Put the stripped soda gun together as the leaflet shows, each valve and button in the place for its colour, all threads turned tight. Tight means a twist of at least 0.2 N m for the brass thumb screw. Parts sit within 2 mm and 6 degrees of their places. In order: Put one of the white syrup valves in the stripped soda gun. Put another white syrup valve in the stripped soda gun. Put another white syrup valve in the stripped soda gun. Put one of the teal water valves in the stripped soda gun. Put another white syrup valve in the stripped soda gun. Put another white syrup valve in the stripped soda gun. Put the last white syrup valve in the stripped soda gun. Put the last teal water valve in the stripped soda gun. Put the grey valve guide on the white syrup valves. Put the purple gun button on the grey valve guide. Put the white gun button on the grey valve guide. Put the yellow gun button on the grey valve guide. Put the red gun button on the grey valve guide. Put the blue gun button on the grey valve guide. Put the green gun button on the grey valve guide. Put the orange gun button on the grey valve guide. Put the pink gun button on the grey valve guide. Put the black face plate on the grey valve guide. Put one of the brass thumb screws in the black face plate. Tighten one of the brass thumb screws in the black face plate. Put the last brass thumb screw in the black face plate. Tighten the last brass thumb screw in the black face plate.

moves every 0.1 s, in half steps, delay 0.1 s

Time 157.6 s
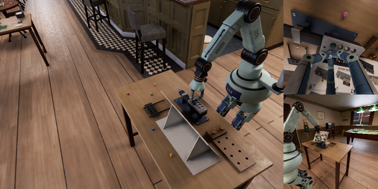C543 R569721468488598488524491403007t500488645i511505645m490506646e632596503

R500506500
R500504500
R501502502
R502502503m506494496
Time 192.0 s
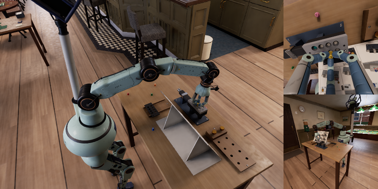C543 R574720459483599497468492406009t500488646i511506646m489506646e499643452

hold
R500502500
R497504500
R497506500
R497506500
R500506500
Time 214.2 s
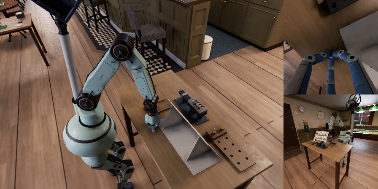C543 R499748434501600500587499451009t500489646i512507646m490506646e470603442

R500492500m510494494
R500480500
R500462500
R500442500498502501500
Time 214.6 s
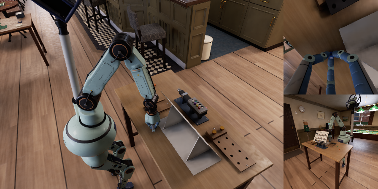C543 R499745434501600500587499451008t500489646i512507646m490506646e466600442

R500424500
R500410500498502501500
R501398502496502501500
R501392502496502501500
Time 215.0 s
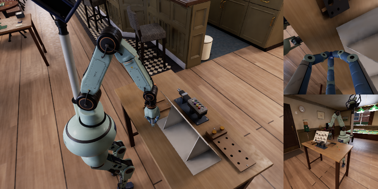C543 R499727434501600499587499450008t500489646i512507646m490506646e449590444

R502394503496502501500
R506394505497504502500
R509394508497504502500
R513394510
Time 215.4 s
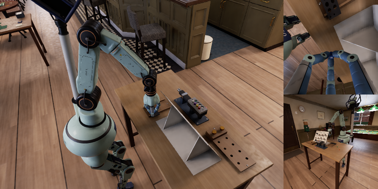C543 R500704435501600496586497448008t500489646i512506646m490506646e432585445

R518394514496502501500
R526396518496504501500
R540412527497504502500
R560434540497502502500
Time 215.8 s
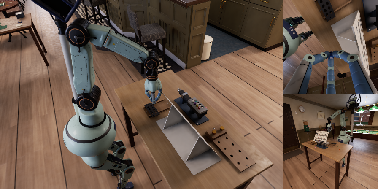C543 R505681439501600493584496447008t500489646i512506646m490506646e425583446

R577470550497502502500
R586502555497502500500
R594526555497502500500
R589540549497502500500
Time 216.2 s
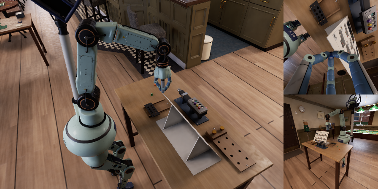C543 R521676449499599490584495445008t500489646i512506646m490506646e442588448

R588552544497502500500
R586560538499502498500
R585566537499502498500
R582568533498502497500
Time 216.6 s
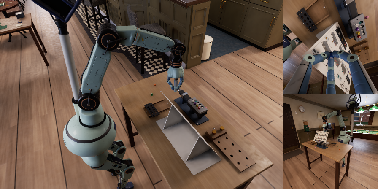C543 R540687458498599488583494444008t500489646i512506646m490506646e462598453

R581572535496502498500
R580570533497502500500
R578570531499502498500
R574564529498502497500
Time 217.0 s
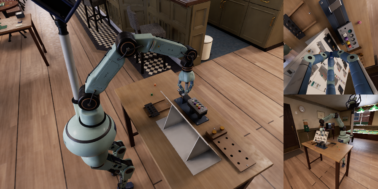C543 R557702465498599485581493442008t500489646i512506646m490506646e479613458

R568560527498502497500
R558552524499502498500
R549546518
R534538512499500498500i488495494
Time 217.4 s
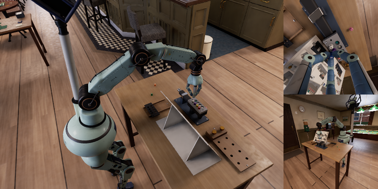C543 R570714471498599483580492441008t500489646i512506646m490506646e491630462

R519532506
R508522501
R503514498
hold
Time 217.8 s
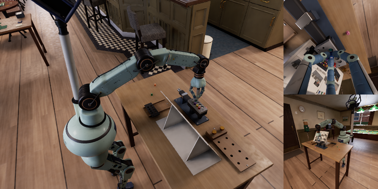C543 R574720472498599483580491441008t500489646i512507646m490506646e493635462

R500502500
hold
hold
hold
R497504502
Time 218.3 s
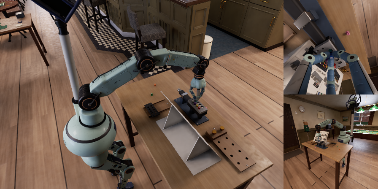C543 R574720472499599483580491441008t500489646i512507646m490506646e493635462

R495508504
R497508502
R500506500
R500506500
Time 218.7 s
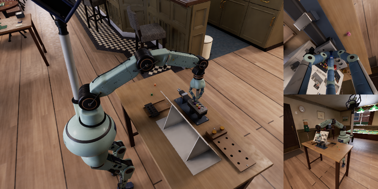C543 R573722472499599483580491441008t500489646i512507646m490506646e493635462

R500506500
hold
R500502503
R500502503
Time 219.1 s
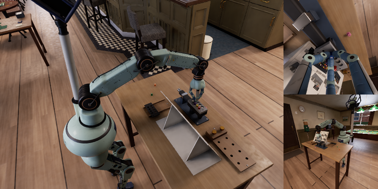C543 R573722472499599483580491441008t500489646i512507646m490506646e493636463

R500504503
hold
R500504500
hold
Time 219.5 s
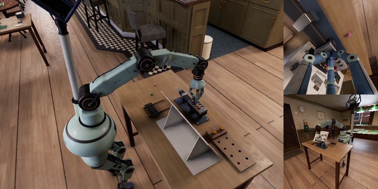C543 R573723472499599483580491441008t500490646i512507646m489507646e493636463

hold
hold
R500496500
R500490500
